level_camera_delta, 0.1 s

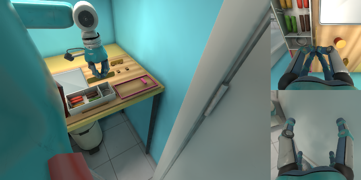R 316 547 -297, 47 66 58, 86 -20 -48, 126, tips 0 -73 123, 72 0 123, 0 72 123, -72 0 123. L -142 299 412, 2 100 1, -97 1 26, 2, tips 0 8 122, 7 0 122, 0 -7 123, -8 0 122. Base. Head 52 43. Camera 1237, 0 68 73, 100 0 0

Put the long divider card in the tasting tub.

Rm500500500 L470499447499500500498t500493496i488500493m500514492r512500493 B500500500 E500499
